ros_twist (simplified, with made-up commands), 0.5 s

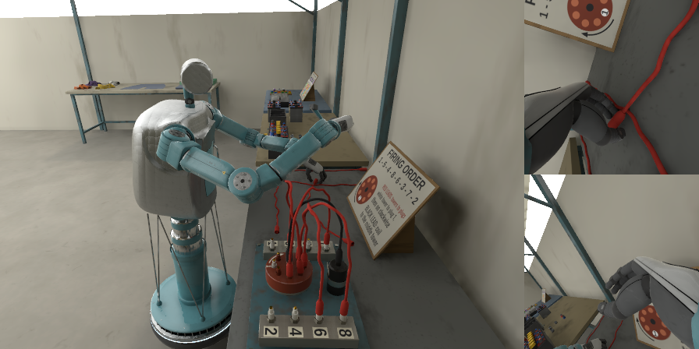R 636 -99 395, -13 95 -27, 97 18 15, 29, tips 15 24 125, 21 69 125, 4 68 125. L 626 223 10, 12 34 -93, -94 35 0, 30, tips 15 -25 124, 22 -69 126, 5 -70 126. Base. Camera 415 -1232 699, -4 91 -41, 100 3 -2

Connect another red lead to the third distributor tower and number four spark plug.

right_twist: {linear: {x: 0.000, y: 0.000, z: 0.000}, angular: {x: 0.00, y: 0.00, z: 0.00}}
right_gripper: {position: 0.030}
right_thumb: {thumb_x: 0.000, thumb_y: 0.000, thumb_z: 0.000}
right_index: {index_x: 0.000, index_y: 0.000, index_z: 0.000}
right_middle: {middle_x: 0.000, middle_y: 0.000, middle_z: 0.000}
left_twist: {linear: {x: -0.004, y: -0.012, z: -0.001}, angular: {x: 0.00, y: 0.00, z: 0.00}}
left_gripper: {position: 0.029}
left_thumb: {thumb_x: 0.000, thumb_y: 0.000, thumb_z: 0.000}
left_index: {index_x: -0.002, index_y: 0.001, index_z: 0.001}
left_middle: {middle_x: 0.000, middle_y: 0.000, middle_z: 0.000}
cmd_vel: {linear: {x: 0.000, y: 0.000}, angular: {z: 0.000}}
